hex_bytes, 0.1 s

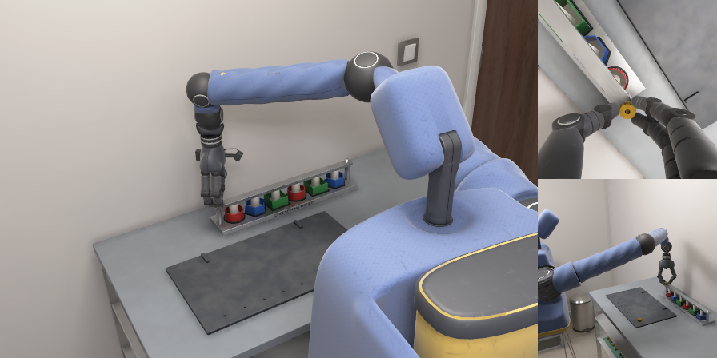R -202 915 1488, -1 100 0, -20 -1 -98, 16, tips 0 -22 176, 15 16 177, -15 17 178. Base. Camera 1822, -3 50 87, 100 6 0

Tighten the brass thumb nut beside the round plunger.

8008008008067E4A5CFE2800800800800800800800800800800800800
